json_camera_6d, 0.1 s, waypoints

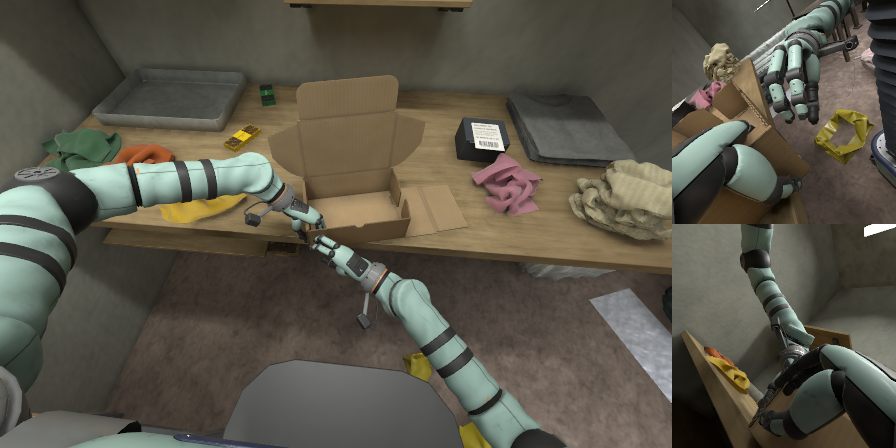R -35 64 594, -67 -10 73, -44 -74 -51, 29, tips 13 19 104, 18 60 105, 3 61 106. L -63 37 648, 1 72 69, -100 1 0, 5, tips 12 -31 104, 17 -50 104, 3 -49 104. Base. Head 6 49. Camera 1373, -1 -56 -83
{"right": {"position": [-0.035, 0.064, 0.594], "rotation": [-0.592, 0.670, -0.448, -0.445, -0.735, -0.512], "gripper": 0.029, "thumb": [0.013, 0.019, 0.104], "index": [0.018, 0.060, 0.105], "middle": [0.003, 0.061, 0.106]}, "left": {"position": [-0.063, 0.037, 0.648], "rotation": [0.010, 0.694, -0.720, -1.000, 0.014, -0.001], "gripper": 0.005, "thumb": [0.012, -0.031, 0.104], "index": [0.017, -0.050, 0.104], "middle": [0.003, -0.049, 0.104]}, "base": [0.000, 0.000, 0.000], "head": [0.099, 0.861]}

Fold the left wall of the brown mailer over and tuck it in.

{"right": {"position": [-0.003, 0.046, 0.582], "rotation": [-0.532, 0.727, -0.434, -0.503, -0.684, -0.529], "gripper": 0.029, "thumb": [0.013, 0.019, 0.104], "index": [0.017, 0.059, 0.106], "middle": [0.003, 0.060, 0.106]}, "left": {"position": [-0.064, 0.040, 0.651], "rotation": [-0.001, 0.690, -0.724, -1.000, 0.007, 0.008], "gripper": 0.000, "thumb": [0.013, -0.039, 0.101], "index": [0.017, -0.046, 0.103], "middle": [0.004, -0.047, 0.103]}, "base": [-0.001, 0.000, 0.000], "head": [0.114, 0.844]}
